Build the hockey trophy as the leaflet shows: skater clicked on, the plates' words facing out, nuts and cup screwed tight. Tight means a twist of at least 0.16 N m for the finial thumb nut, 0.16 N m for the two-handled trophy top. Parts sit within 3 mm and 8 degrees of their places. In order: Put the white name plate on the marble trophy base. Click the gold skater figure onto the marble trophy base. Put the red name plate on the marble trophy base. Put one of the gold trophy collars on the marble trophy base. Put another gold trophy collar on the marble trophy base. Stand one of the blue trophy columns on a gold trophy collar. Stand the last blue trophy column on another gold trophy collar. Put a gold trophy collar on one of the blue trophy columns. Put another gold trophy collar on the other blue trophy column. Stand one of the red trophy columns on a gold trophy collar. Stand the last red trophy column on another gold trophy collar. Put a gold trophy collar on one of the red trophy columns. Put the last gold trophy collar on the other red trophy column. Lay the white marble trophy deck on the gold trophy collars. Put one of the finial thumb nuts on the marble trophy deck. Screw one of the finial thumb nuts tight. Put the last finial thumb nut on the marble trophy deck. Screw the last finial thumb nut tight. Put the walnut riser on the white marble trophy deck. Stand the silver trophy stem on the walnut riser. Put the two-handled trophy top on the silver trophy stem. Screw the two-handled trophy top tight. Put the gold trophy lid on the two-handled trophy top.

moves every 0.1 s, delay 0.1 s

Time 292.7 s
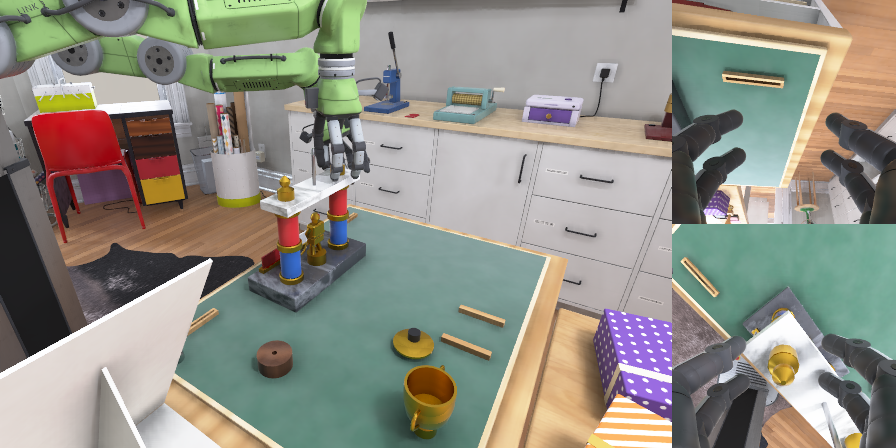C526 R497558420500600500532500405062t519461647i518539646m482538646r482461646e422494399 L506581471538590480547500588068t518542646i518458646m482458647r482542646e404518482

R499499499
R499491500
R498481500
R498471500500497501500
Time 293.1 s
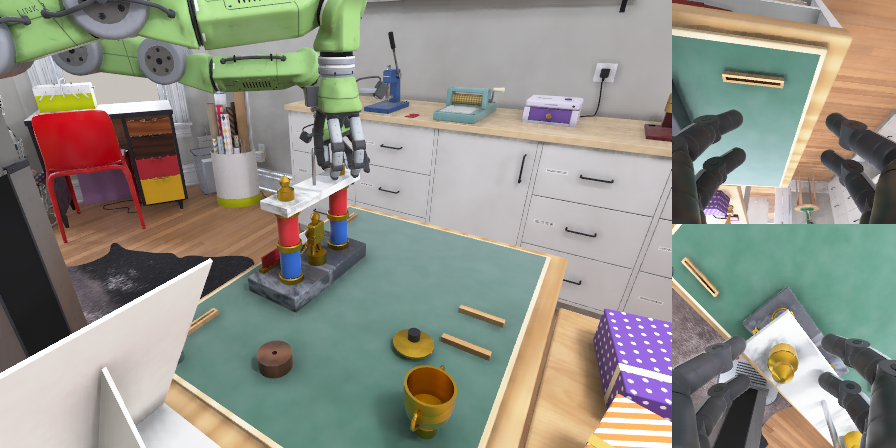C526 R497557420500600500532500405061t519462647i518539647m482538646r482461646e422494399 L506581471538590480547500588068t518542646i518458646m482458647r482542646e404518482

R498466498499494502500
R495466491499490503500
R488472483499485504500
R479485468497479505500
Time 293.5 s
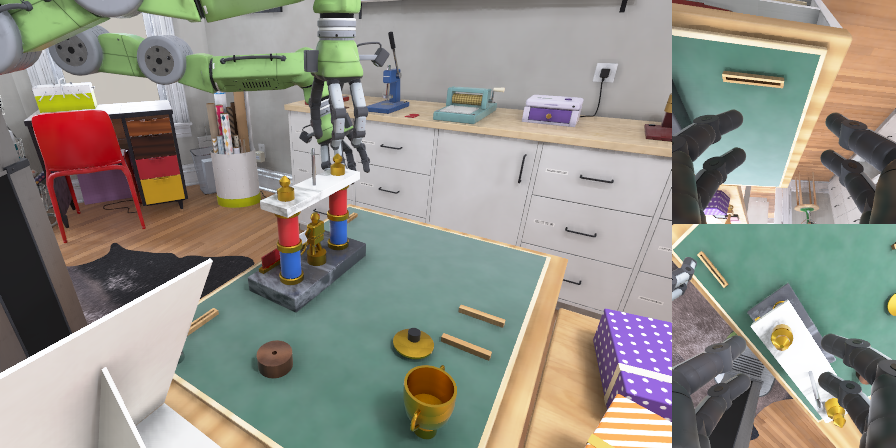C526 R497543418498600499540500408061t519462647i518539647m482538646r482461646e423487399 L506581471538590480547500588068t518542646i518458646m482458647r482542646e404518482

R472497455496473506500
R468507449496471506500
R467512446495472505500
R470513445494472506500
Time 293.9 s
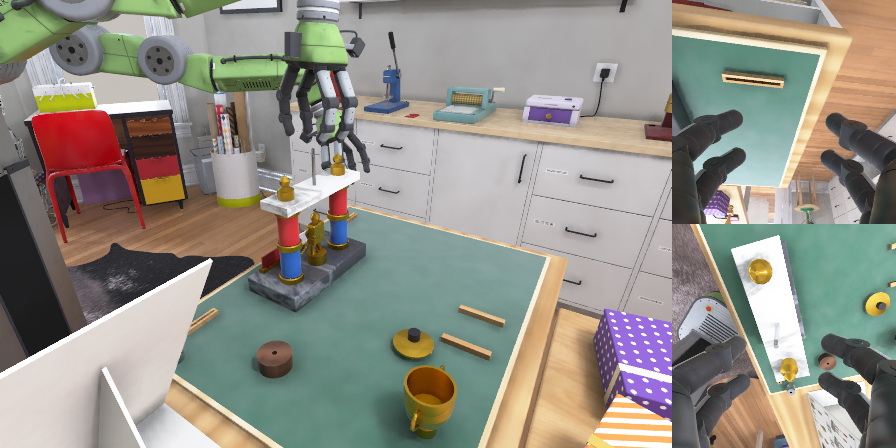C526 R487539401493599492571499430061t519462647i518539646m482538646r482461646e415490392 L506581471538590480547500588068t518542646i518458646m482458647r482542646e404518482

R474513444493472506500
R479513443491473506500
R484512442489474505500
R490514441487476504500
